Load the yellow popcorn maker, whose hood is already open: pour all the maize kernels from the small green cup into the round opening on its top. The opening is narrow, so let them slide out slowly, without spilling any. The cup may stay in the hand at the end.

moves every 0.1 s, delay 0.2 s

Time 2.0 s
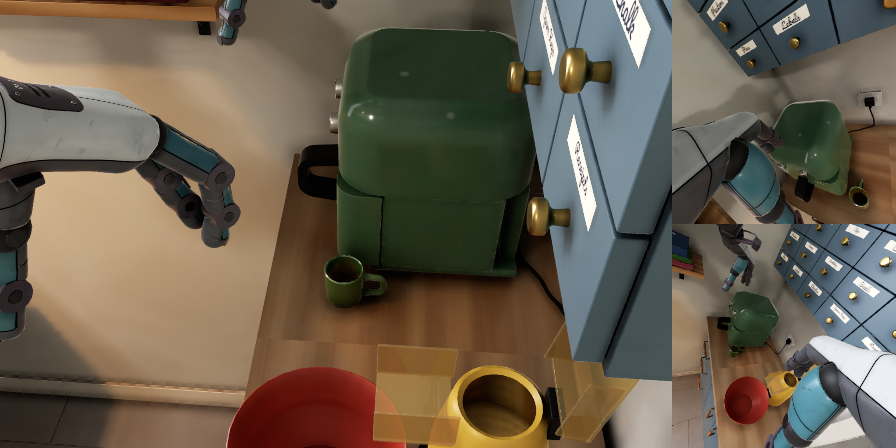C544 R461593335500600501577499564119t521486652i530630654m506630655e428599222 L481610455500600500424500436119t521513652i530370654m506370654e366574503

hold
R505506503501501501500t500503501i500497501m500496500
R512514507503503504500t500507501i500493501m500493500
R522525513506506507500t500510501i500490501m500490500
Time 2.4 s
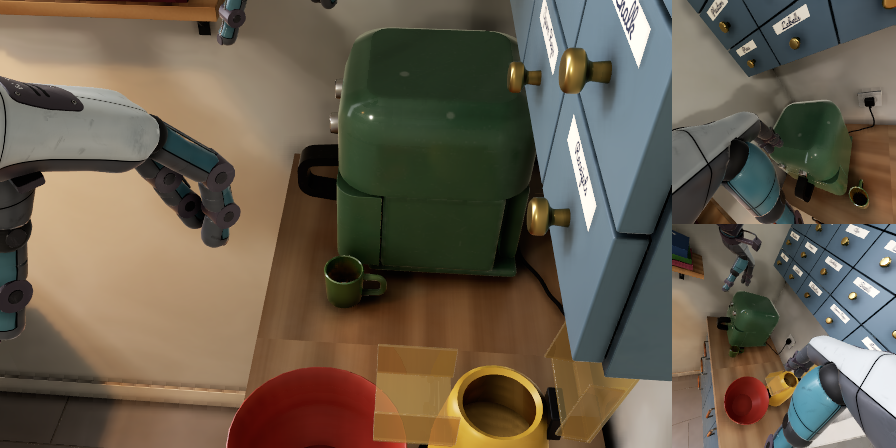C544 R461593335500600501577499564119t521486652i530630654m506630655e428599222 L481610455500600500424500436119t521513652i530370654m506370654e366574503

R530534519508509510500t500511501i500489500m500489500
R534540523509511511500t500510500i500490500m500489500
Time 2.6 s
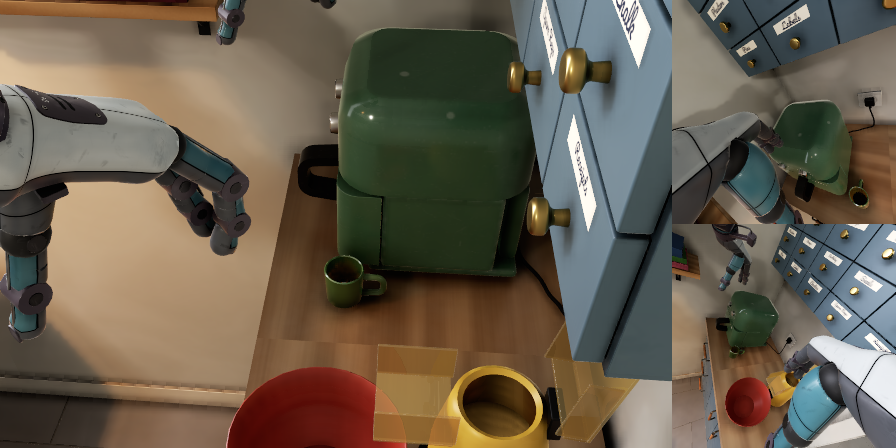C544 R463596337497600503579500562113t521491653i530624655m506625654e429601222 L480610455501600500424500436119t521513652i530370654m506370654e366574503

R534541526509512511500t500501500i500501500m500499500
R531539528510513511500t500511501i500495501m500497500
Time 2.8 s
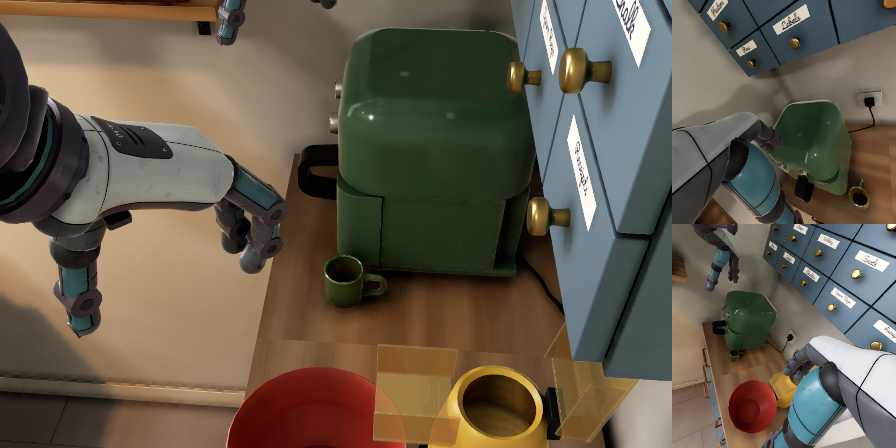C544 R470604341489599510582503556099t521498653i530617655m506618654e431603222 L481610455500600500424500436119t521513652i530370654m506370654e366575503

R528537529510514511500t500501500i500499500m500498500
R526535530509514511500t500503500m500495500
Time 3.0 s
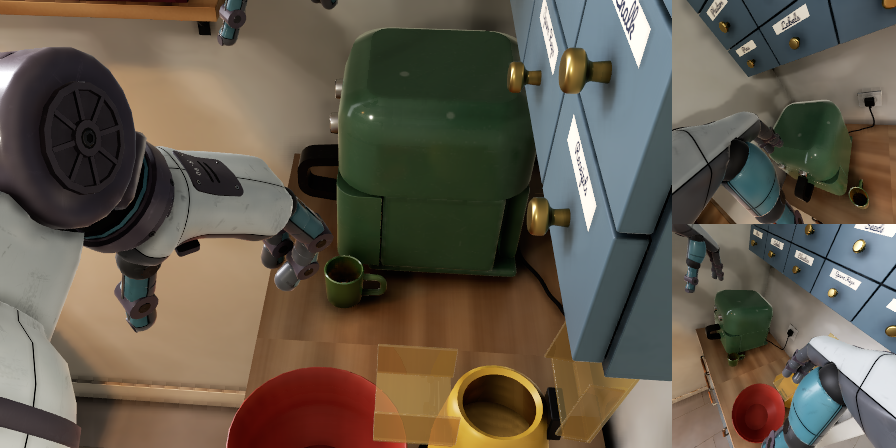C544 R476612347482597517586507550096t522500653i530616655m506616655e433604223 L481610455500600500424500436119t521513652i530370654m506370654e366575503

R524533531509514511500t500500499i500499499m500495500
R522532533509515511500i500498499m500497500
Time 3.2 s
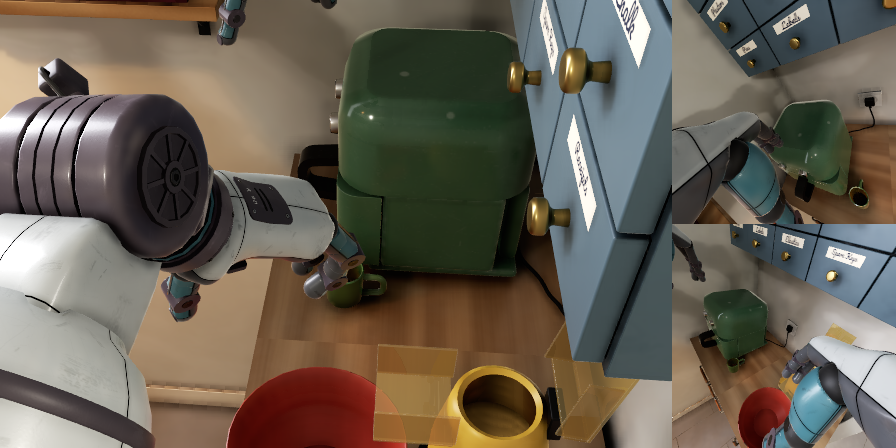C544 R482619353476594525590512542088t521505654i530613655m506614654e436604225 L480610455501600500424501436119t521513652i530370654m506370654e366574503

R519530533508516510500t500501500i500500499m500499500
R515528535507516510500t500515500i500490500m500494499
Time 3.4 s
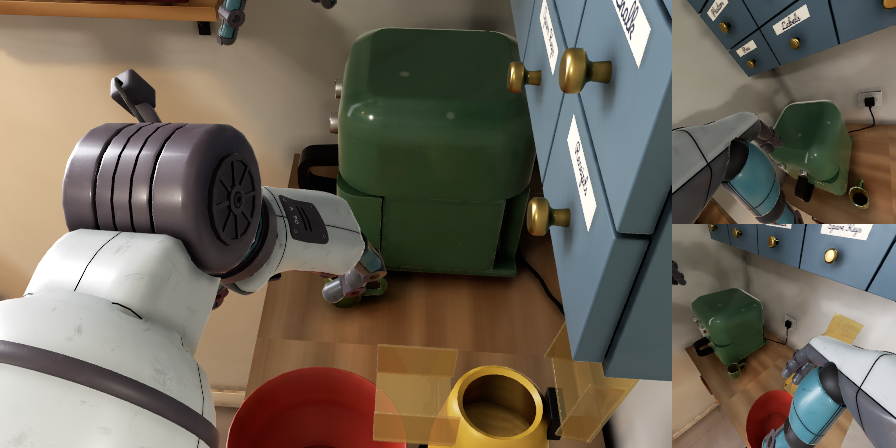C544 R486625360471590533592517534087t522505653i530613655m506611654e441606227 L481610455500600500424501436119t521513652i530370654m506370654e366574503

R512526536507516510500t500501500i500499500m500499500
R509525537507517509500
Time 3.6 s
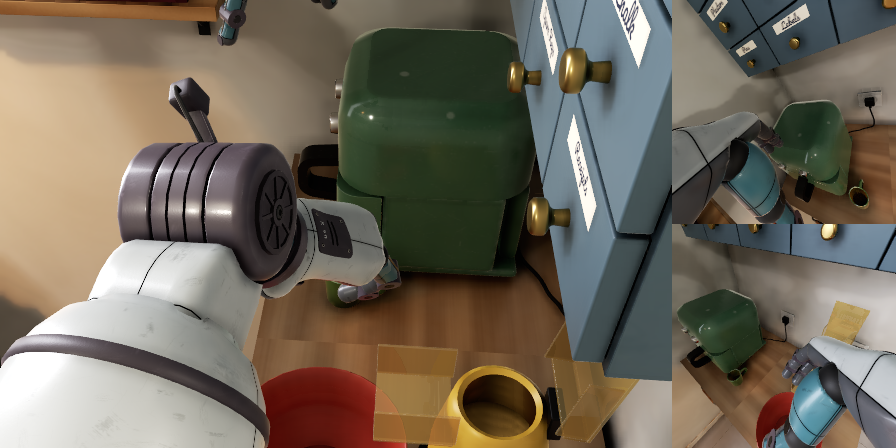C544 R490631367468586541594523525086t522505653i530612654m506611654e447609230 L481610455500600500424500436119t521513652i530370654m506370654e366574503

R507524538506517509500m500503500
R504524539505518508500t500496500m500502500
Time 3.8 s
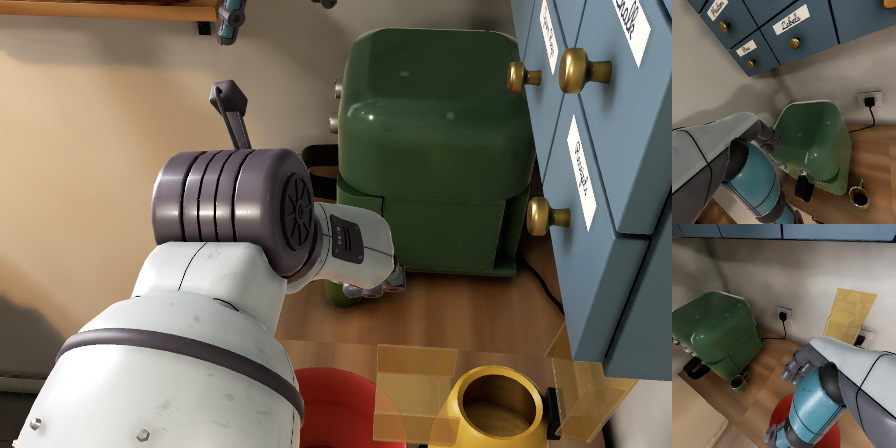C544 R492636374467581548594529516076t522512654i530607654m506608654e454614235 L481610455500600500424501436119t521513652i530370654m506370654e366574503

R501524541504518508500m500501500
R498523542504519507500
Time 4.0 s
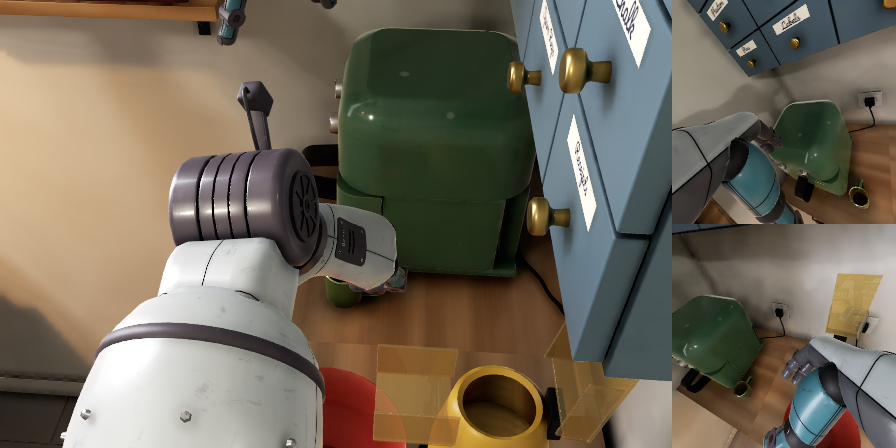C544 R494641382468577555594535506083t521507653i530610654m506610654e462621240 L480610455500600500424501435119t521513652i530370654m506370654e366574503

R495524543503519506500
R493526543502520504500
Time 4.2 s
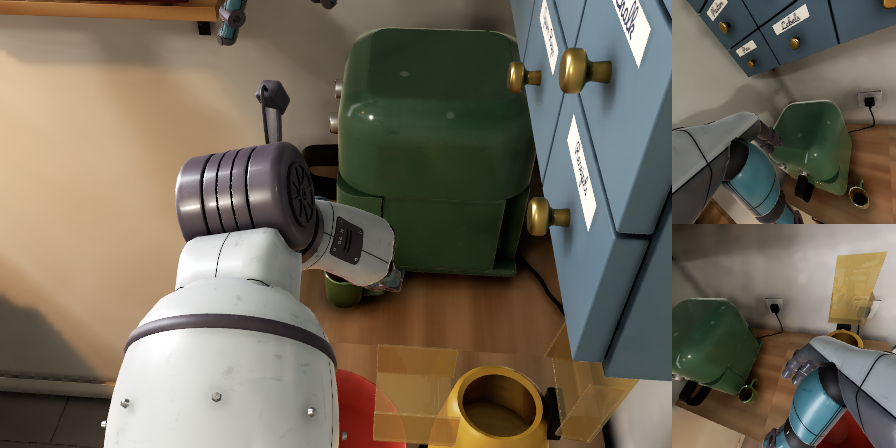C544 R494646391471573561591540495084t521506653i530610654m506610654e470630248 L481610455500600500424501436119t521513652i530370654m506370654e366574503

R491527543501520502500
R490529542500520500500e527538566
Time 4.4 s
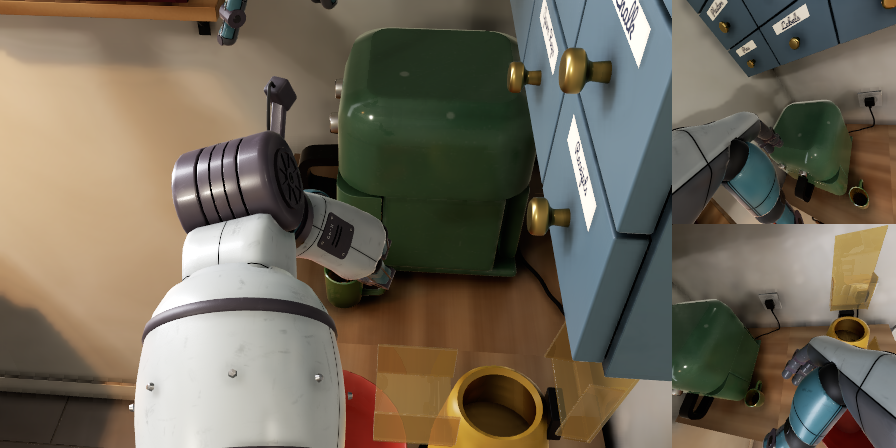C544 R493650400476571566588544484085t521505653i530610654m506610654e477640258 L481610455500600500424500436119t521513652i530370654m506370654e366574503

R489533540499520498500
R489536537499520494500
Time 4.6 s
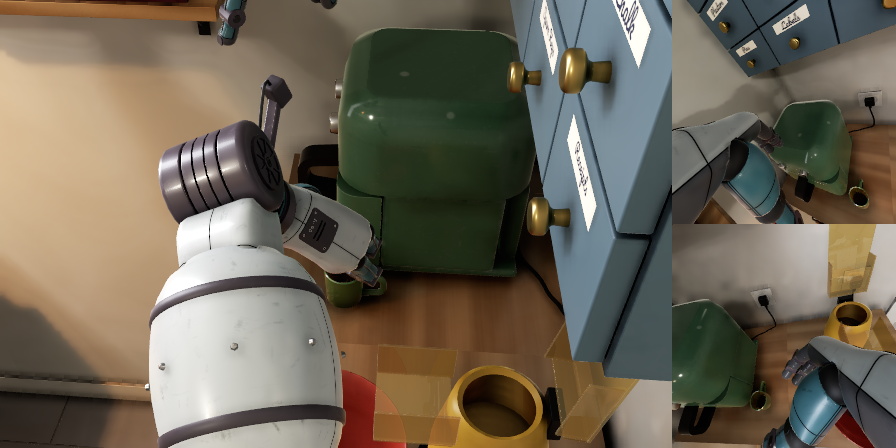C544 R492656408485570570584546472085t521505653i530610654m506610654e483649270 L481610455500600500424500436119t521513652i530370654m506370654e366574503

R489538534498519492500e513526561
R490539529498518489500e512510553
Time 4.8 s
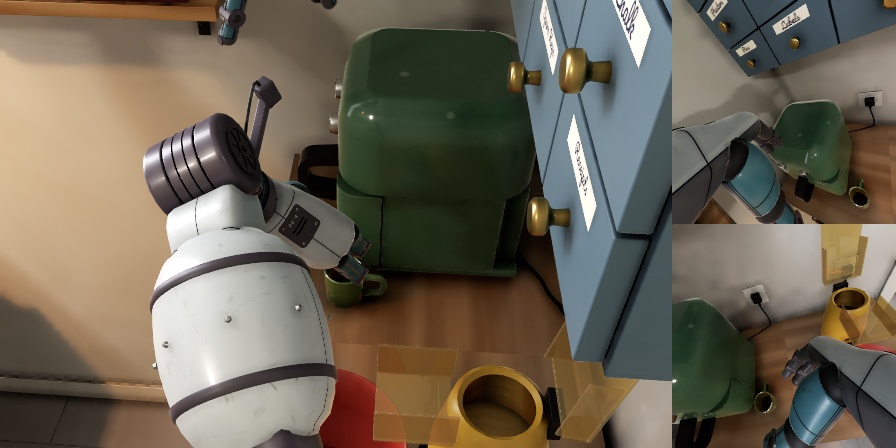C544 R491663416496571571581544461085t521505653i530610654m506610654e488656283 L481610455500600500424500436119t521513652i530370654m506370654e366574503

R493539524498516487500e511500546
R494539518498514485500e510498541
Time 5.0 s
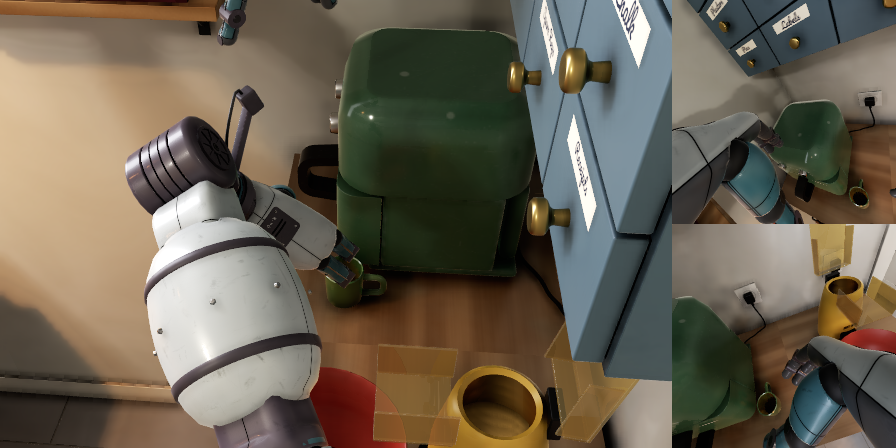C544 R489671423509571569577539450085t521505653i530610654m506610654e490662295 L481610455500600500424500436119t521513652i530370654m506370654e366574503

R496537515499513484500e508497539
R497532511499510485500e506495534
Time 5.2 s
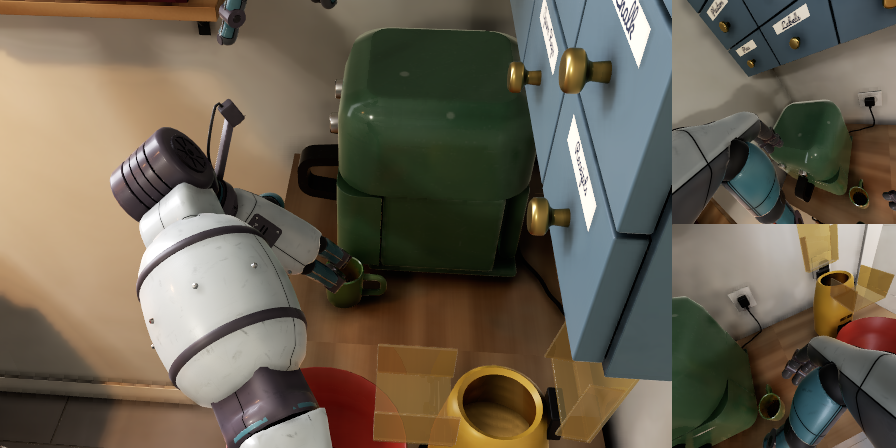C544 R488679427523571567575531441085t521505653i530610654m506610654e492663305 L480610455500600500424500435119t521513652i530370654m506370654e366574503

R498526507499507488500e506490527
R498521504500506489500e509478526
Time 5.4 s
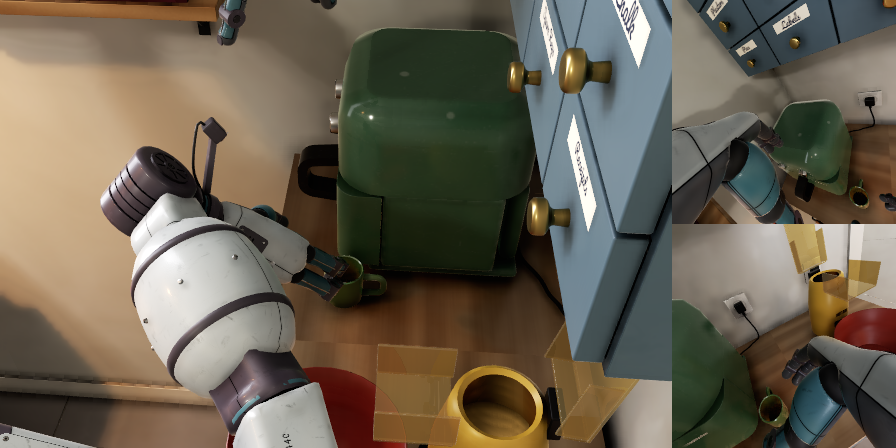C544 R488686430537568564573522435085t521505653i530610654m506610654e494662312 L481610455500600500424500436119t521513652i530370654m506370654e366575503

R499519504500505489500e512460531
R499518504500504489500e512446539
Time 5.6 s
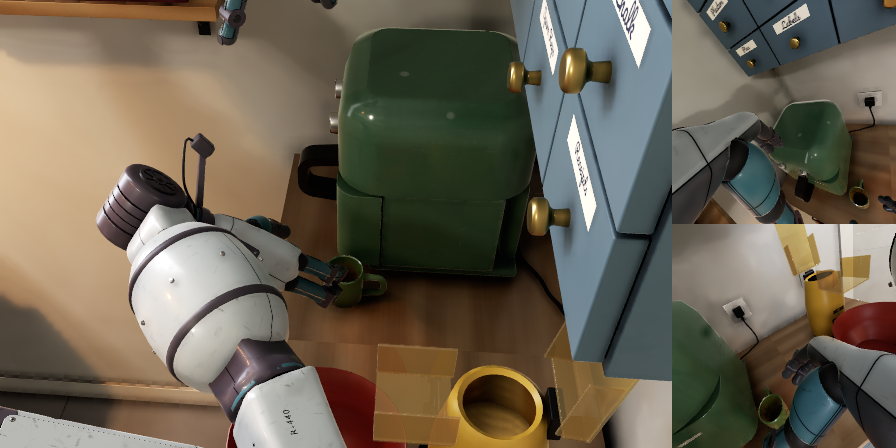C544 R489691431545565562571516432085t521505653i530610654m506610654e495660318 L481611455500600500424500435119t521513652i530370654m506370654e366574503

R500518502499504489500e509439547
R499517500499504491500e504445549
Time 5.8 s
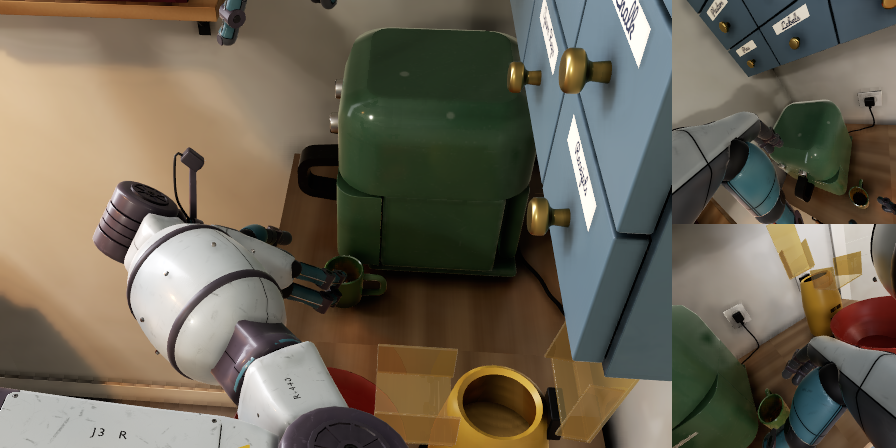C544 R489694432552560561570510429085t521505653i530610654m506610654e497653324 L481610455500600500424500436119t521513652i530370654m506370654e366575503

R500512500499503492500e499454545
R501508499498502495500e498471530
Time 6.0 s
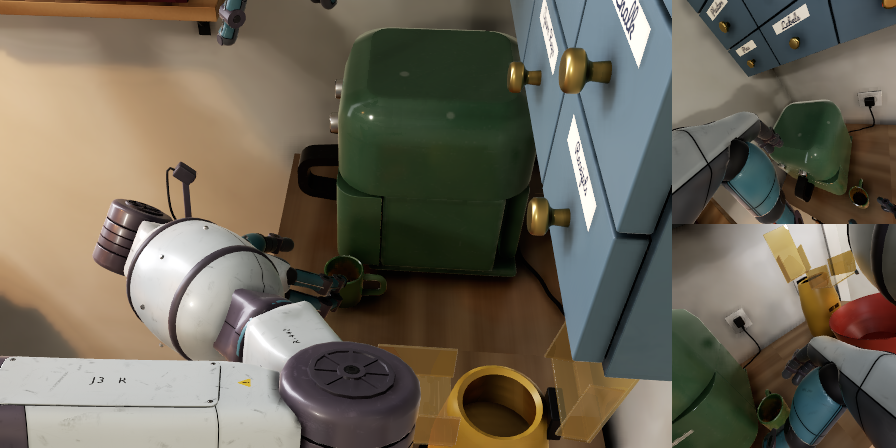C544 R489698432559555560569505428085t521505653i530610654m506610654e499642333 L481610455500600500424500436119t521513652i530370654m506370654e366575503

Re498487515
hold
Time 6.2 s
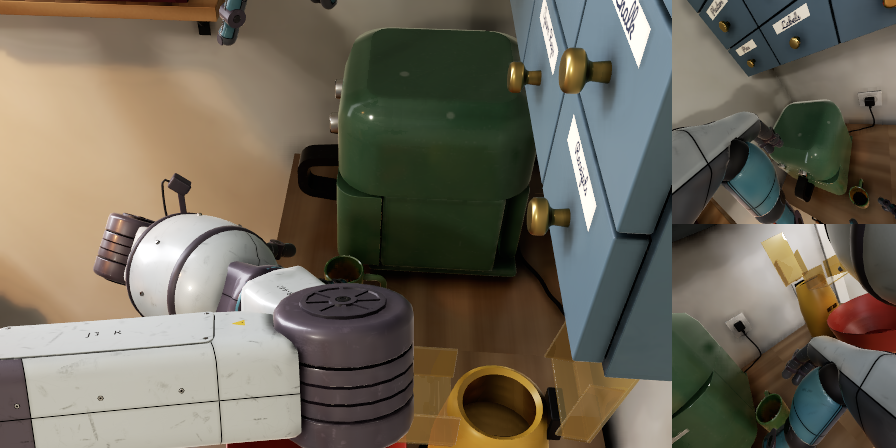C544 R489700432563551559568501427085t521505653i530610654m506610654e500632342 L481610455500600500424500436119t521513652i530370654m506370654e366575503

hold
hold
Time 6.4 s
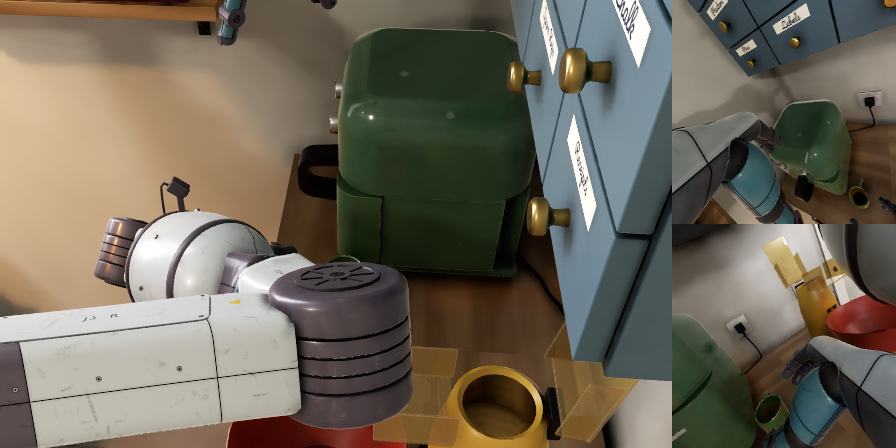C544 R489700432564551558567500426085t521505653i530610654m506610654e499629346 L480611455500600500424500436119t521513652i530370654m506370654e366574503

R505507503t500502500i500496500m500498500e499494506
R510513507t500505500i500493500m500494500e498487513
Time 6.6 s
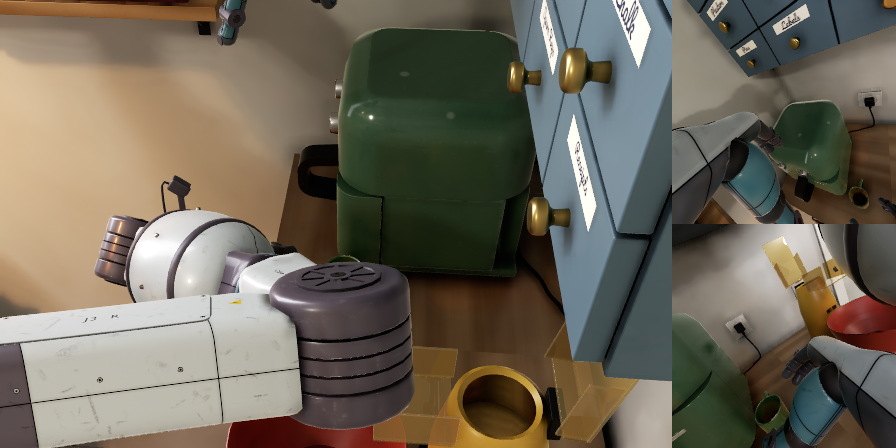C544 R490700432564551558567500426085t521505653i530610654m506610654e499628346 L481610455500600500424500436119t521513652i530370654m506370654e366574503

R515519511t500508500i500490500m500491500e496482521
R516521513t500511500i500494500m500489500e496488521
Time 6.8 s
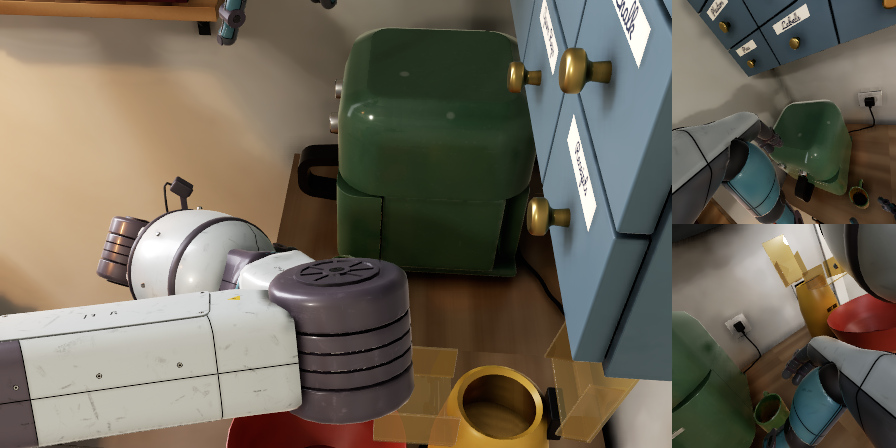C544 R491702432564551558567500426083t521506653i530609654m506609654e499628347 L480610455500600500424500436119t521513652i530370654m506370654e366575503

R515521512t500509500i500494500m500495500e497499515
R512518510t500503500i500496500m500495500e498506509
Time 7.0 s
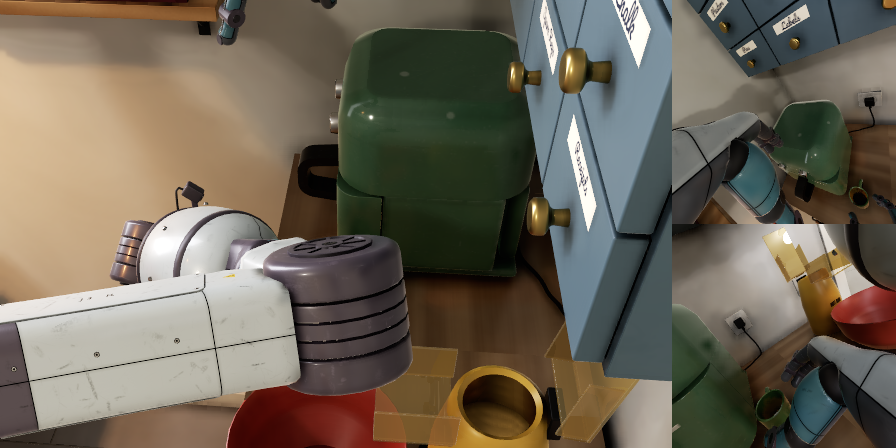C544 R494706435564551558567500426072t521511653i530602654m506604654e498624351 L481610455500600500424500436119t521513652i530370654m506370654e366574503

R510513508t500502500m500498500
R507509506
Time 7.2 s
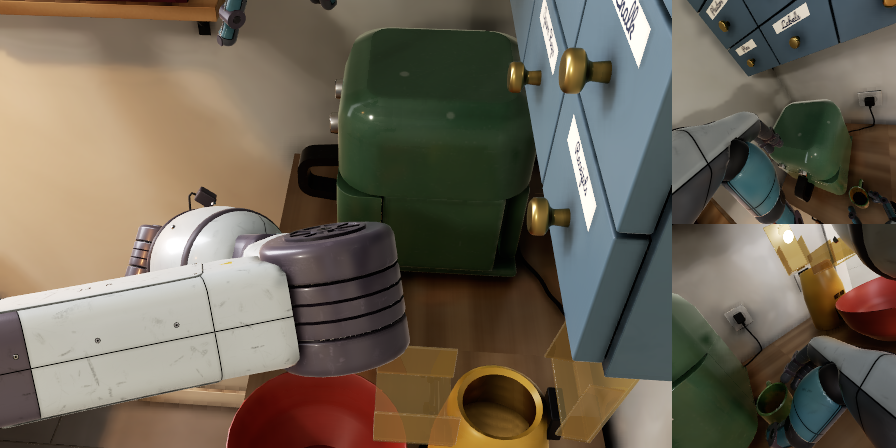C544 R497710437564551557567500426062t522517653i530600654m506599654e498624354 L481611455500600500424500436119t521513652i530370654m506370654e366575503

R502505503t500509499i500494500m500497500
Rt501515498i500490499m500495499
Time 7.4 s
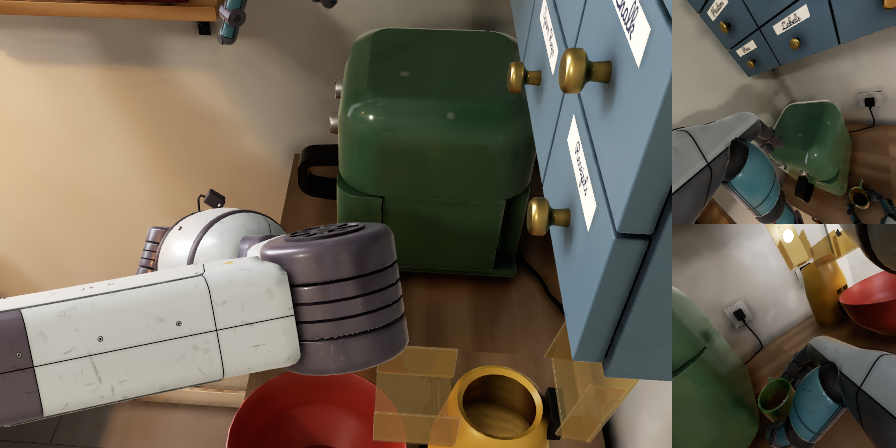C544 R499712439564552557567500426061t522517654i530598654m506598654e497625355 L481610455500600500424500436119t521513652i530370654m506370654e366574503

hold
R500500500t500497500i500502500m500502500
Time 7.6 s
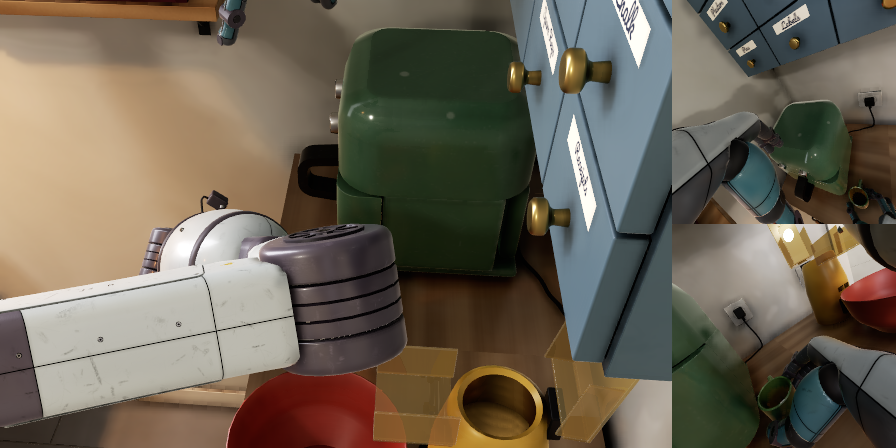C544 R499713439564552557567500426055t522521653i530596654m506596654e497626356 L481610455500600500424500436119t521513652i530370654m506370654e366574503

Rt500495501
Rt500497501m500501501
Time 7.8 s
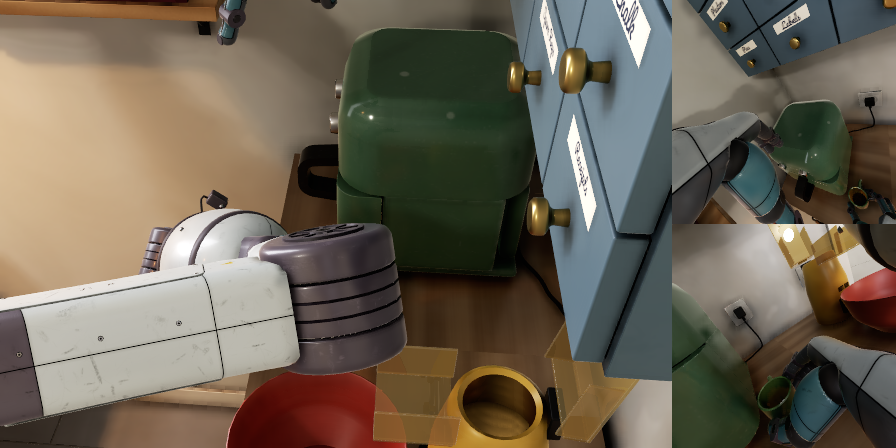C544 R499713439563552557567500426052t522523653i530596654m506594654e497626356 L481610455500600500424500436119t521513652i530370654m506370654e366574503

Rm500496500
Rt500502500
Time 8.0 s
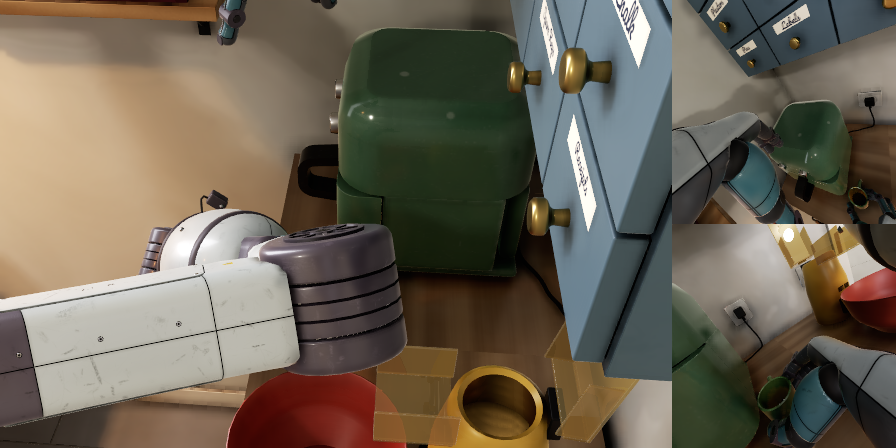C544 R499713439563552557567500426058t521519653i530597654m506597654e497626356 L481610455500600500424500436119t521513652i530370654m506370654e366574503

Rm500495500
Rm500499500
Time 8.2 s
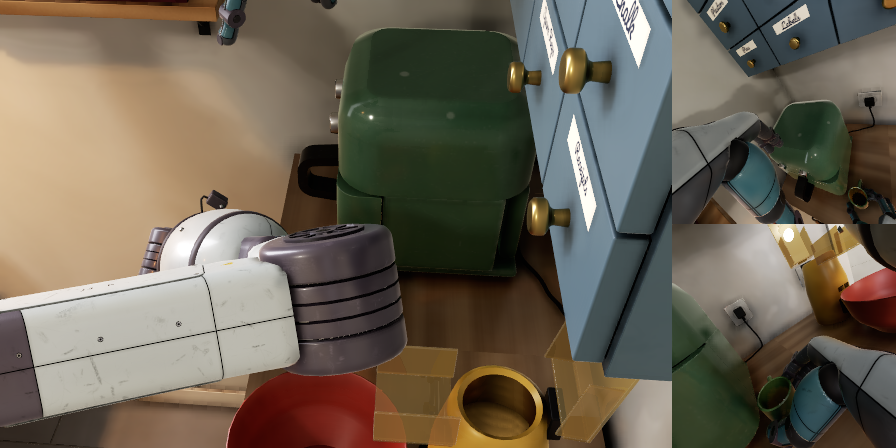C544 R499713439563552557567500426056t521519654i530598654m506594654e497626356 L481610455500600500424500436119t521513652i530370654m506370654e366574503

Rt501515497i500491499m500496499
Rt502529494i500482498m500492498
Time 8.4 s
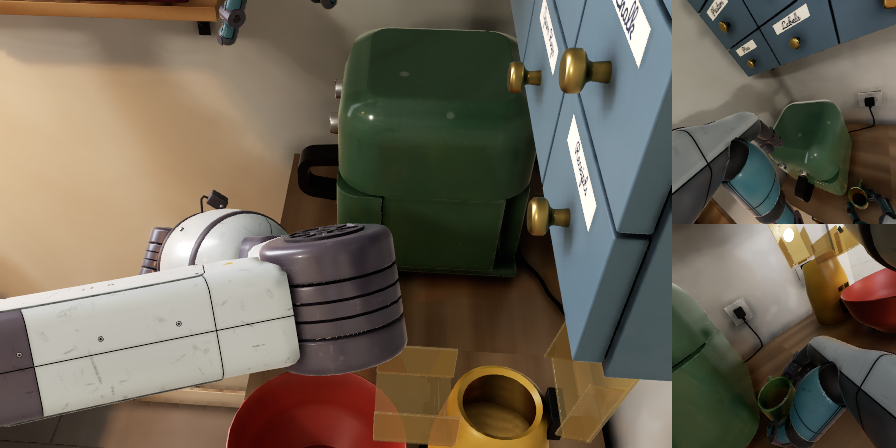C544 R499713439563552557567500426055t521520654i530598654m506592654e497626356 L481610455500600500424500436119t521513652i530370654m506370654e366574503

Rt503538489i500476495m500488496
Rt503536490
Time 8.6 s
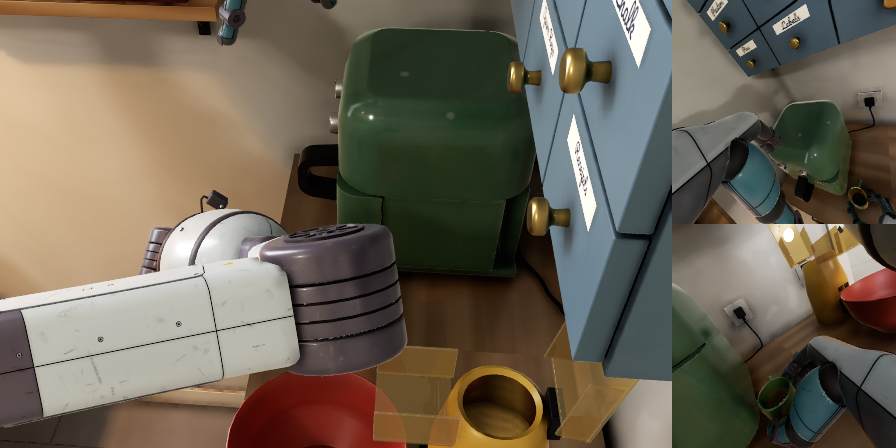C544 R499713439563552557567500426051t522522653i530596654m506592654e497626356 L481610455500600500424500436119t521513652i530370654m506370654e366574503

R500494499t503537490i499475495m500486496
R501484498
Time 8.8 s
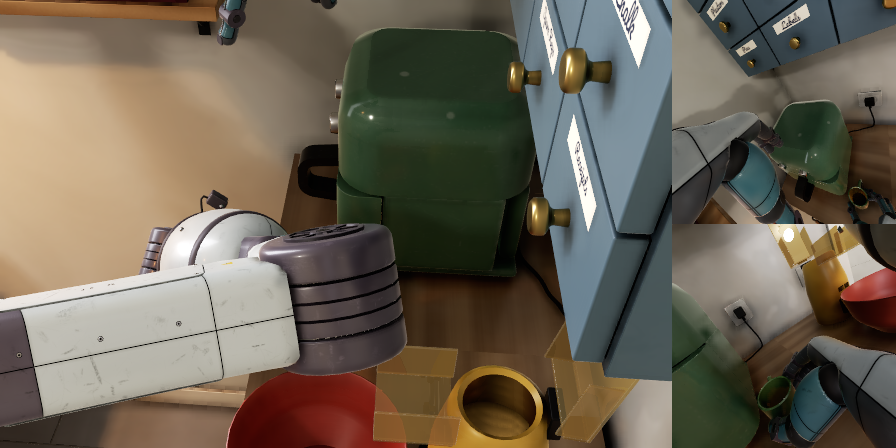C544 R499713439563552557567500426049t521524653i530595654m506592654e497626356 L481610455500600500424500436119t521513652i530370654m506370654e366574503

R502468495501501500500
R504454491502503501500
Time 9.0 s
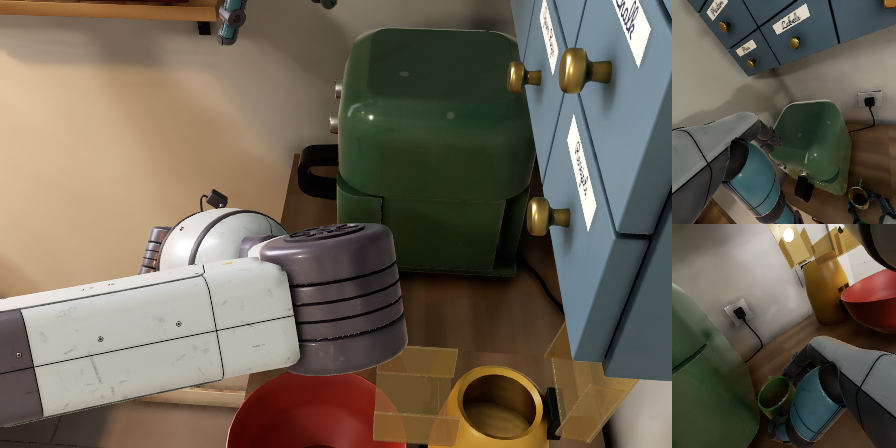C544 R499712439563552557567500426049t521524653i530595654m505591654e497626356 L481610455500600500424500436119t521513652i530370654m506370654e366575503

R505447486504506502500
R508445483507508503500e502472468
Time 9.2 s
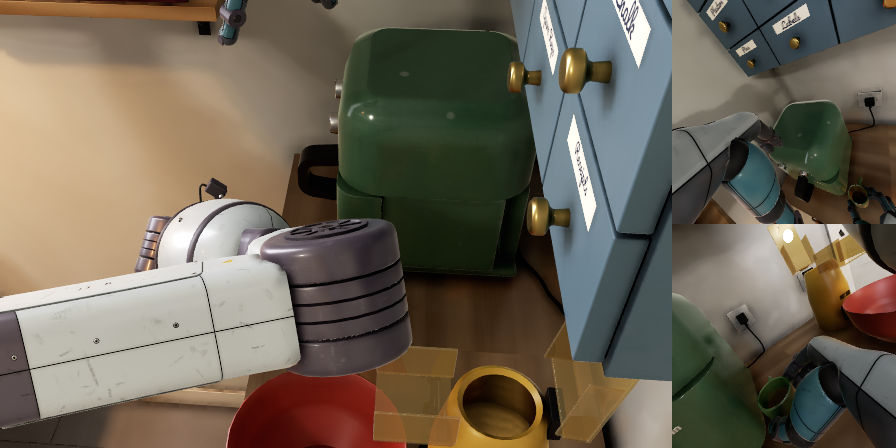C544 R500705438564551557567500425049t521524653i529595654m505591654e498622353 L481610455500600500424500436119t521513652i530370654m506370654e366575503

R511447480509511504500e501472467
R514449478511513505500e498464469
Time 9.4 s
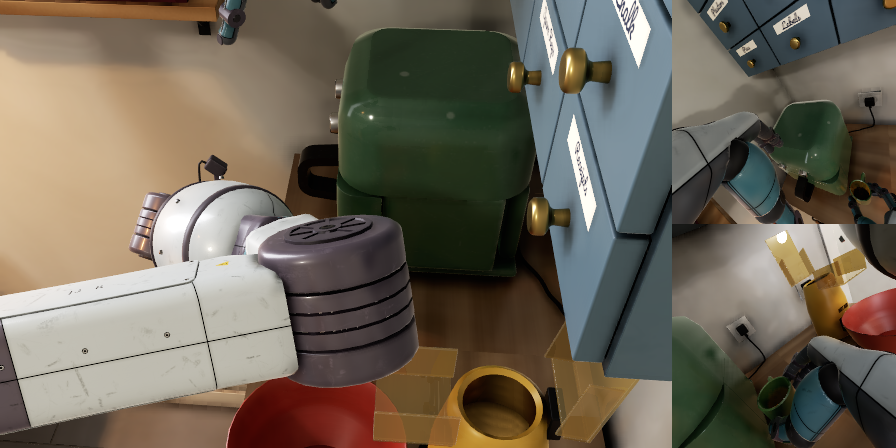C544 R501694435565551556563504423049t521524653i529595654m505591654e498616347 L480610455500600500424500436119t521513652i530370654m506370654e366574503

R515452476511514505500e497469468
R517452474511514505500e496476463
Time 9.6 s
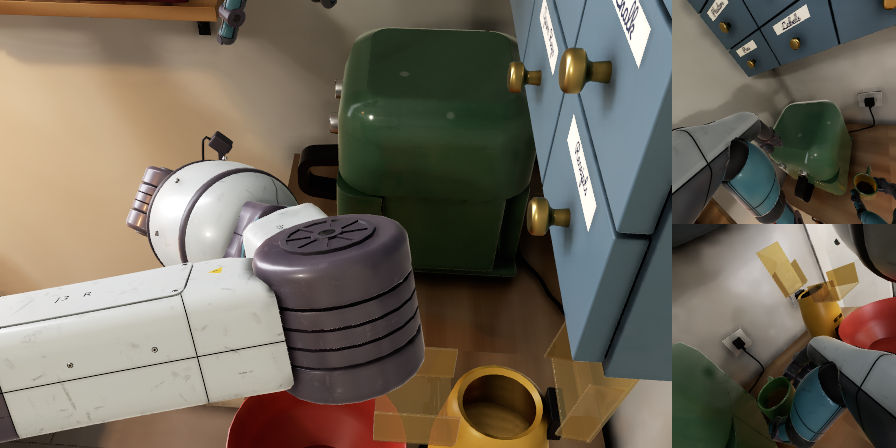C544 R503683431568549554557512418049t521524653i529595654m505591654e499611341 L481610455500600500424500436119t521513652i530370654m506370654e366574503

R519454471511515506500e496480457
R521458468512515506500e492474459 Le500500500
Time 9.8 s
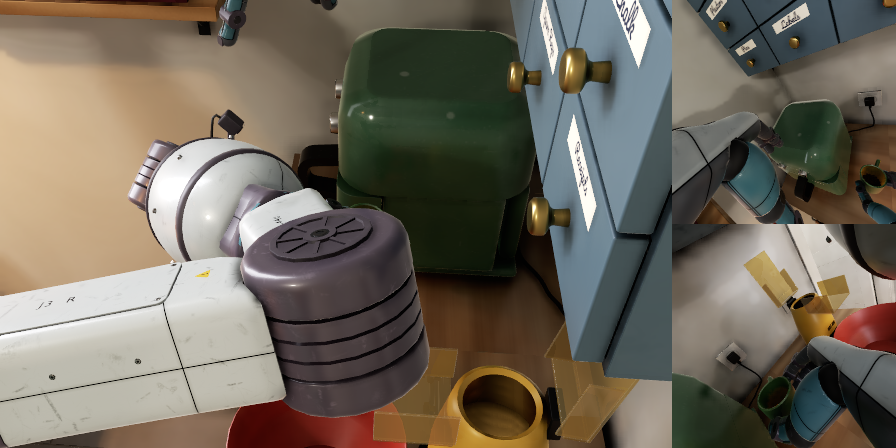C544 R506673426571547552548520415049t521524653i529595654m505591654e498604334 L481611455500600500424500436119t521513652i530370654m506370654e366575503

R522462467512516506500e491478461
R523465468511516505500e493489459
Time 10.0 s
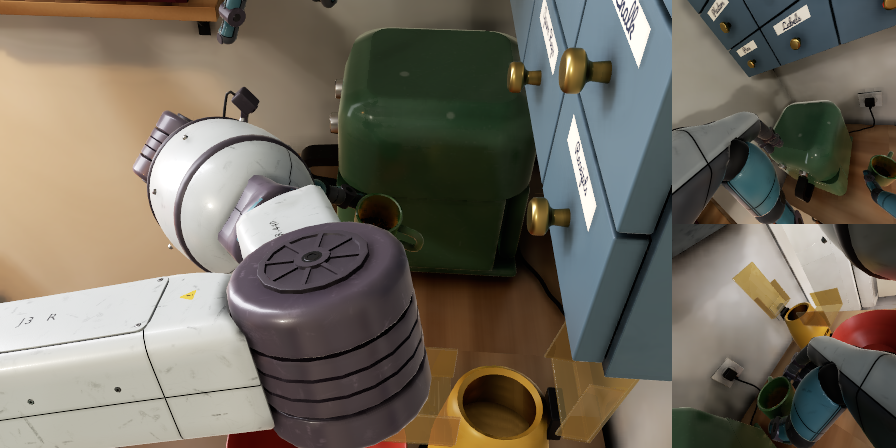C544 R510664419574547548538529412049t521524653i529595654m505591654e497600325 L481610455501600500424500436119t521513652i530370654m506370654e366574503

R524469468511515505500e493497459
R524474467511515505500
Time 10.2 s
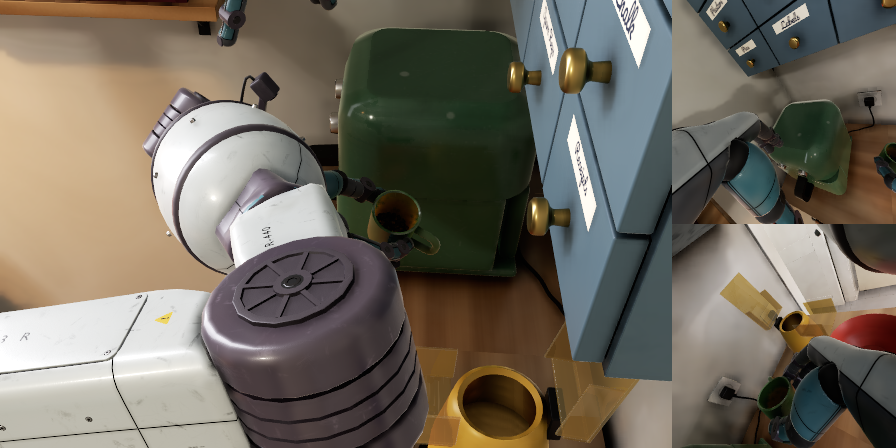C544 R515657412578546544527538412049t521524653i529595654m505591654e496595317 L481610455500600500424500436119t521513652i530370654m506370654e366575503

R524477467512516505500
R524482467511516506500
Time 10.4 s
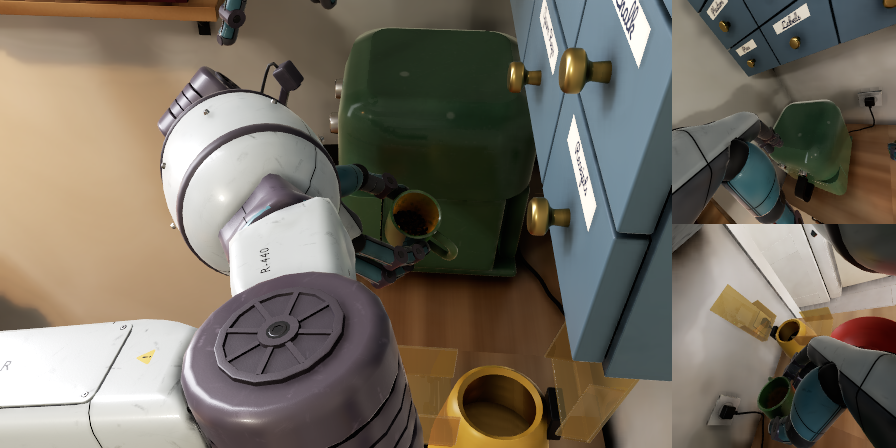C544 R520651406580545539516546413049t521524653i529595654m505591654e494594308 L481611455500600500424500436119t521513652i530370654m506370654e366575503

R523486469511515505500
R523490471511515505500e493506472
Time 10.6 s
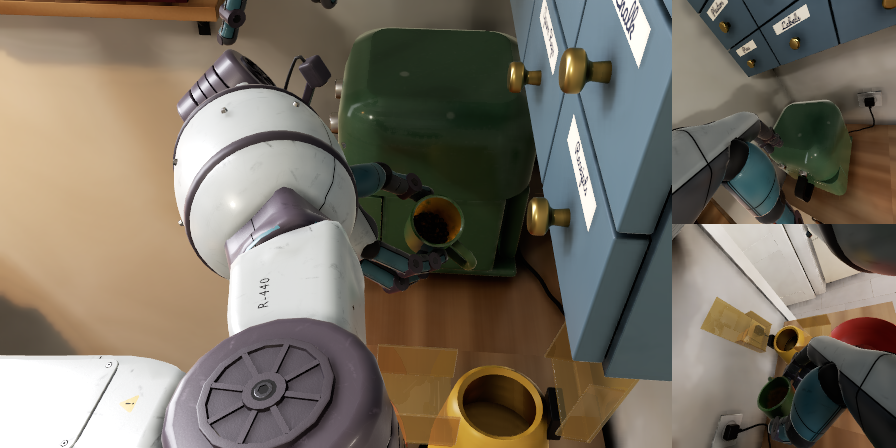C544 R524647398582546534505554416049t521524653i529595654m505591654e493595301 L481610455500600500424500436119t521513652i530370654m506370654e366575503

R521494472511516505500e494507476
R520496473512516505500e494508479
